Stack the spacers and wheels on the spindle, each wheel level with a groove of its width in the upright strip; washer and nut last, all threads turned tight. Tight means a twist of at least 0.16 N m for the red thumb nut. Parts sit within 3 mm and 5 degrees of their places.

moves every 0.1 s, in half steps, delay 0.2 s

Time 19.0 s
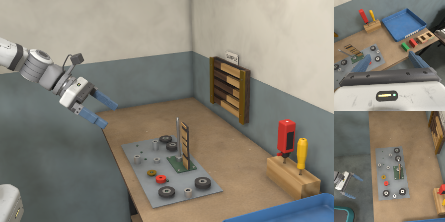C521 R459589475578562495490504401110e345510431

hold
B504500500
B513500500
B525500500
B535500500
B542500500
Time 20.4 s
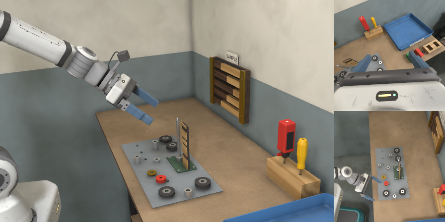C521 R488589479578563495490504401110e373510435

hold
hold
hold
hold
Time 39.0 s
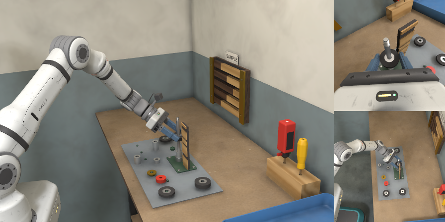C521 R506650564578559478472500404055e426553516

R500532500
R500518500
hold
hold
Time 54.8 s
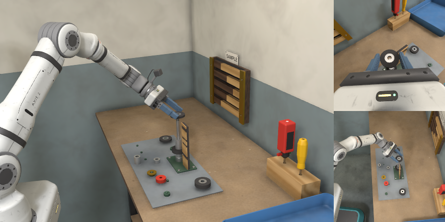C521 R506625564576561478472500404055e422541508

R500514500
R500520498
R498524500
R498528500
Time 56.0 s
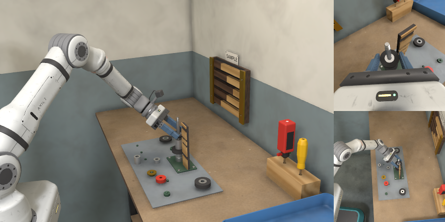C521 R506646564576561478472500404055e425550514

hold
R500500500
hold
hold
R500500500500500500510
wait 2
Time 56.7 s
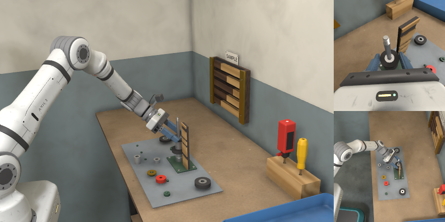C521 R506649564576561478472500404055e426552516

hold
R488496503
R469490508
R451490511500490500500
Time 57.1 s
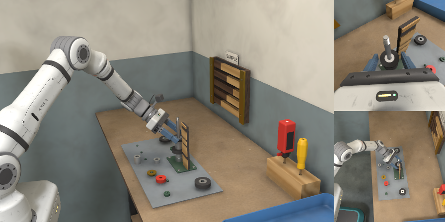C521 R506649564576561478472500404065e426552516

R443502508500478498500
R448514503500468498500
R458524497500464498500
R466528496500460498500
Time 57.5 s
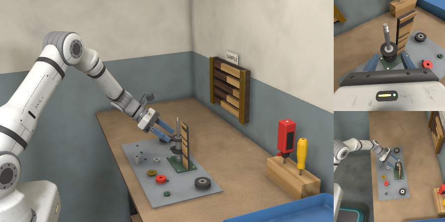C521 R497648566579560486482500402065e421548515

R468532496500460498500
R466530496500460498500
R466530496500462498500
R468530496500462498500
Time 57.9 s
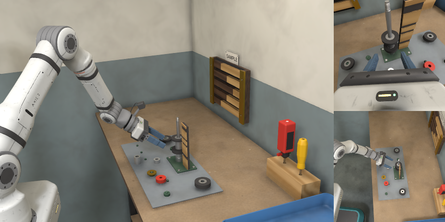C521 R490654565581559508509500400065e418544512

R470528496500464498500
R472524496500468500500
R474518496500472500500
R482514499500480500500
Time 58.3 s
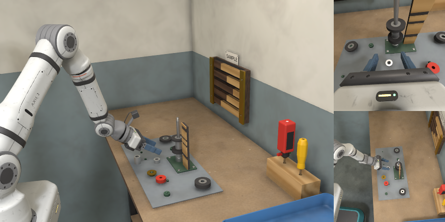C521 R483660564577558528534500406065e419543511

R488510499500486500500
R494506500500492500500
hold
hold
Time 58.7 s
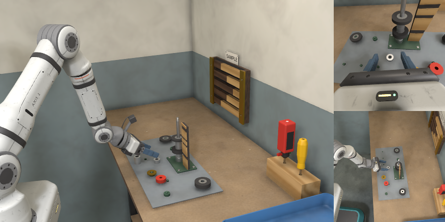C521 R479663564572558538546500411065e420543510

hold
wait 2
R512512505500500500475
R521524511
R525536512
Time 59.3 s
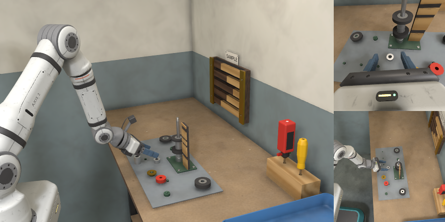C521 R479663564572558538547500412065e420543510

R517536509
R508530505
R502522502
hold
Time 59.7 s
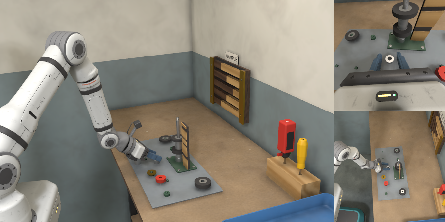C521 R484670566572558538547500412040e424548514

hold
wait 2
R500500500500500500460
hold
hold
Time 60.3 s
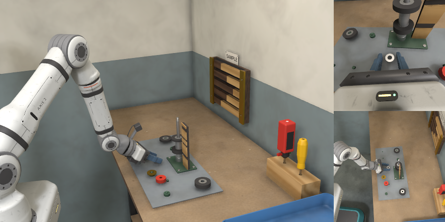C521 R484672566572558538547500412040e425551515

hold
hold
hold
R500496498
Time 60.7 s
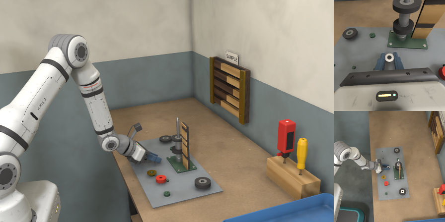C521 R484672566572558538547500412023e425551515

R500476498
R500450498500502500500
R500424494500514500500
R503410490500528500500
R507404488500538498500
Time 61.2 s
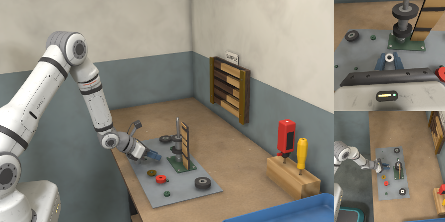C521 R484667566572558538547500411023e424547513

R513408489500540498500
R521412489500540500500
R527414492500542500500
R534418494500542500500
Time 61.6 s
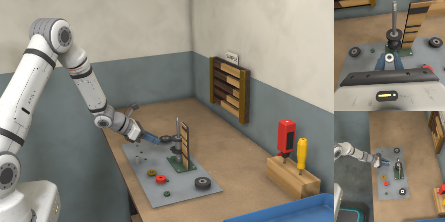C521 R485649564580557521526500403023e416537506

R542424499500542500500
R550430501500540500500
R554436504500536500500
R554454504500530500500
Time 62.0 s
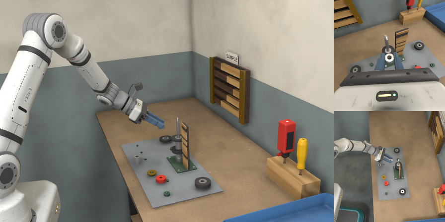C521 R492632563582557498497500400023e414534504

R550472503500524500500
R540492503500516500500
R526504504
R514508503
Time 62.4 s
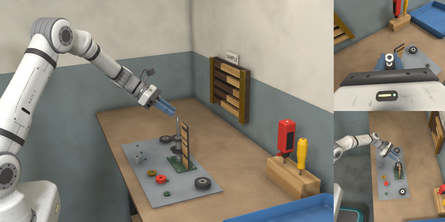C521 R503622563579558480475500403023e419538506

R506502500500500498500
hold
R498500500
hold
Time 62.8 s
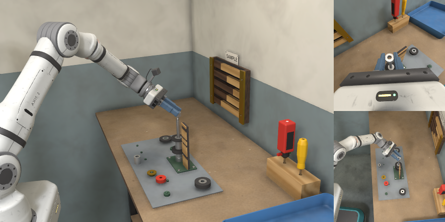C521 R506623564579557477472500404023e421541508

R498504500
R500508500
R500516500
R500522500
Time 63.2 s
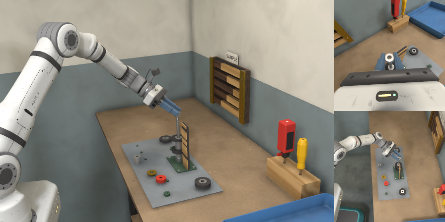C521 R506623564579557477472500404023e421541508

R500526500
R500526500
R500536500
R500552500
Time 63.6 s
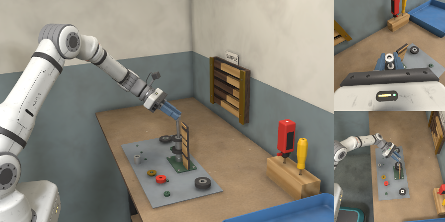C521 R506627564579557477472500404023e422543509

R498564500
R500562500
R498552500
R500536500
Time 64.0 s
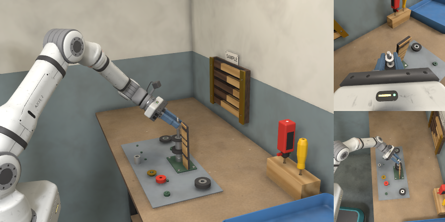C521 R506637564579557477472500404023e423547513

R500520500
R500508498
hold
hold
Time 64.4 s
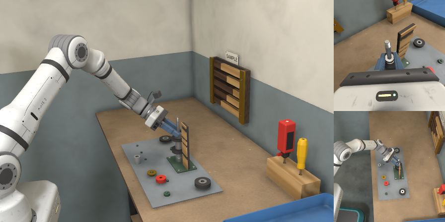C521 R506645564579557477472500404023e425551515

hold
R500502500500500500540
R500502500500500500540
R500502500500500500540
R500498500500500500538
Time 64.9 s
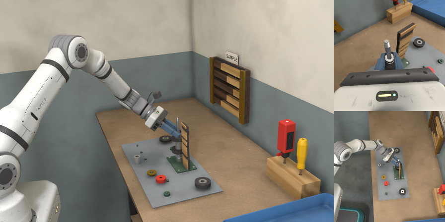C521 R506645564579557477472500404023e425551515

hold
hold
hold
hold
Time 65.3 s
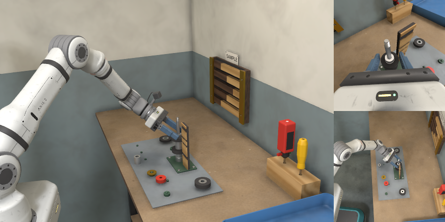C521 R506646564579557477472500404059e425551515

R488496503
R469492512
R454494533500492500500
R450506561500480498500
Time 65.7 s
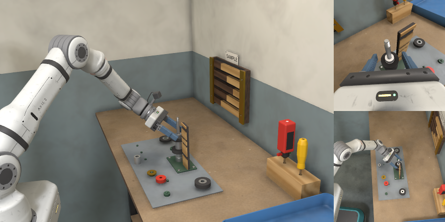C521 R506645564579557477472500404070e425551516

R456522583500470498500
R468536596500464498500
R475542601500462498500
R477544599500460496500
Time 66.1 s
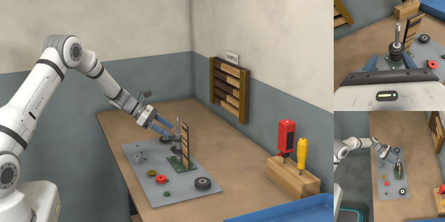C521 R497646572581556484481500402070e419552519

R478542597500460496500
R478540591500462498500
R483534581500468498500
R484528567502474498500
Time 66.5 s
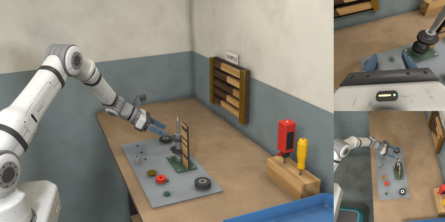C521 R491655595583554508510500401070e417560525

R487520551502480498500
R492514534502486498500
R497508518500490500500
R499504508
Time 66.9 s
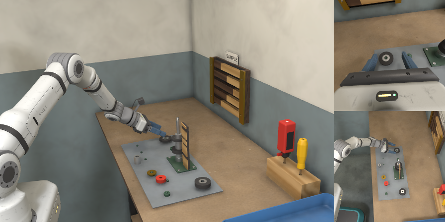C521 R488661609581553524528500404070e416567529

hold
hold
hold
hold
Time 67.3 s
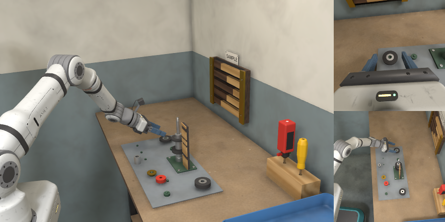C521 R488662611580553528533500405070e416569530

R512510503
R524524508
R527536510
R520538507
R508530503
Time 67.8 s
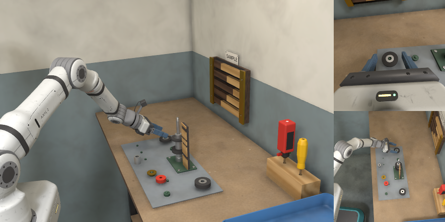C521 R491665612580553527532500405070e418571531

R502522500
R500512500
hold
hold
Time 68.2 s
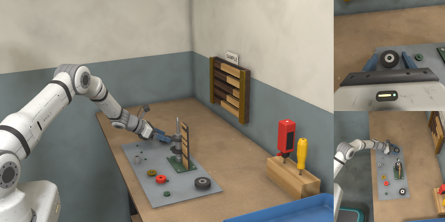C521 R493671613580553527533500405070e420577532

hold
R500498500
hold
R500498500
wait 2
R500498500500500500460
R500498500500500500460
R500500500500500500460
hold
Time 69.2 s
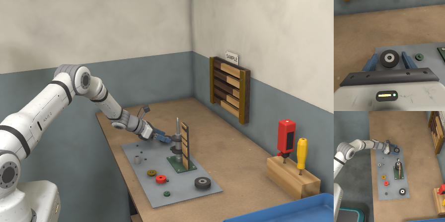C521 R493671613580553528533500405070e420577532

R500500500
R500498500500500500460
R500498500500500500490
R500500500500500500490
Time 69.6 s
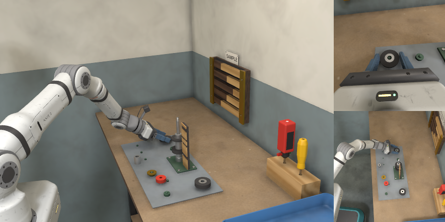C521 R493671613580553527533500405056e420577532

R500488500500500500490
R500468498
R499444486500506500500
R495428462500512500500
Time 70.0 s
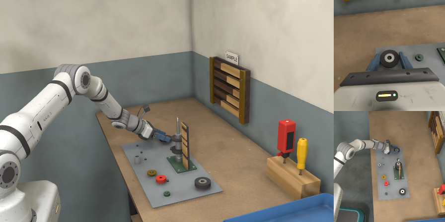C521 R493670613580553528533500405055e420577532

R494420441500520500500
R495416428500524500500
R499420422500528500500
R505420418500530500500
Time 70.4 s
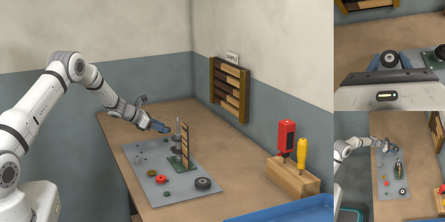C521 R492655605582553520524500403055e418565528

R511420419498530500500
R517420419498532500500
R525422421498532500500
R533422422500532500500
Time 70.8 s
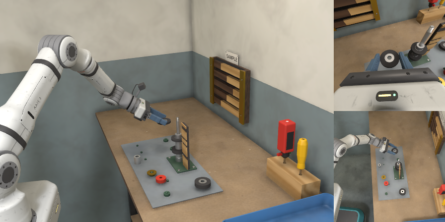C521 R493641591584553506507500400055e416551520

R539428426500530498500
R544438433500528498500
R540460444498524500500
R535490452498518500500
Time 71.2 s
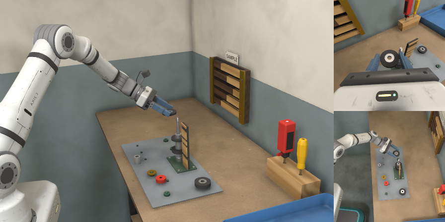C521 R500624574584553486483500401055e417543512

R522512463500512500500
R512520477
R505514490
R500508496
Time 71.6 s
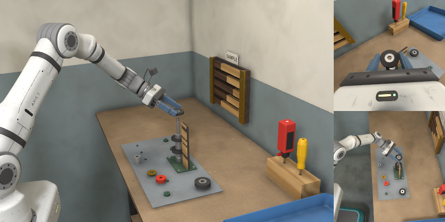C521 R506623565581553476472500404055e420542509

hold
hold
hold
R500504500
R502512500
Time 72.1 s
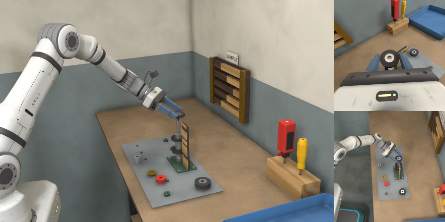C521 R506624564581553476472500404055e421542509

R502518500
R500520500
R498522500
R498526500
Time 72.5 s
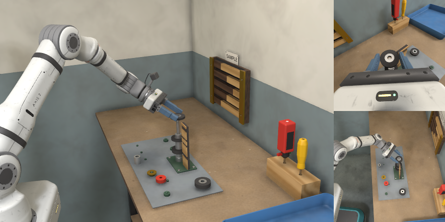C521 R506627564581553476472500404055e421543510

R500536500
R500546500
R500550500
R500550500
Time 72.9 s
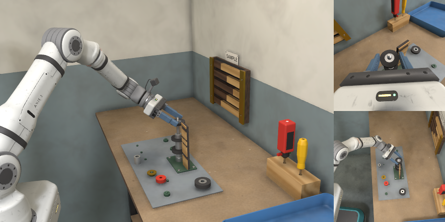C521 R506633564581553476472500404055e422545512

R500538500
R500526500
R500510500
hold
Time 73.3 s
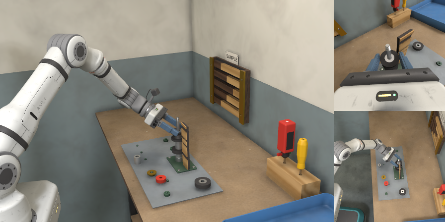C521 R506642564581553476472500404055e424550515

hold
R500500500500500500510
hold
hold
hold
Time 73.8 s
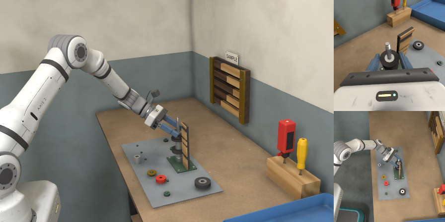C521 R506643564581553476472500404056e424551516

R496498500
R478494505
R455490509500496500500
R431500512500488500500
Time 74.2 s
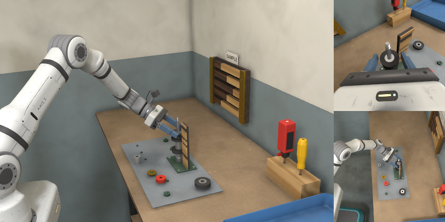C521 R506643564581553476472500404065e424551516

R415514506500478502500
R410532502500468504500
R412540498502464506500
R414548494502462506500
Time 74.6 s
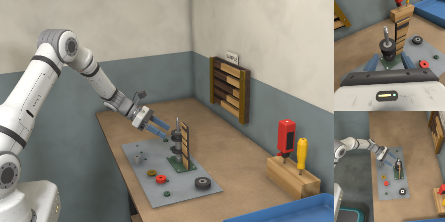C521 R492644566583554485483500402065e418547515

R416548495500462504500
R420546495500464504500
R426542495500468504500
R438536496500474504500
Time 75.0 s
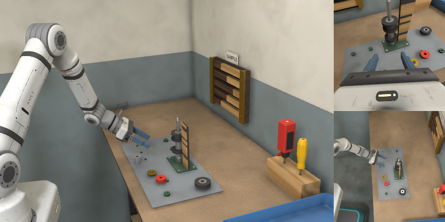C521 R474653565582556508509500400065e410542514

R450528497498478504500
R466520498498484504500
R478512499500490502500
hold
